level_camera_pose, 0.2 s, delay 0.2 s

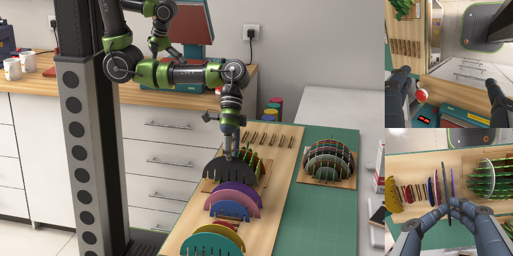R 98 675 1336, 1 100 3, 29 -3 96, 0, tips 0 -7 144, 12 7 146, -12 7 146. L -101 599 1926, 29 95 -9, -91 31 28, 126, tips 0 75 145, 12 -74 147, -12 -74 147. Base. Camera 859, -1 40 92, 100 2 0
R524669584501600503529497596000t500500500i500500500m500500500 L475650732529595491409531528126t500500500i500500500m500500500 B500500500

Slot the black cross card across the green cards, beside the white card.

R531669614502600506529493596000t500516492i500487494m500486493
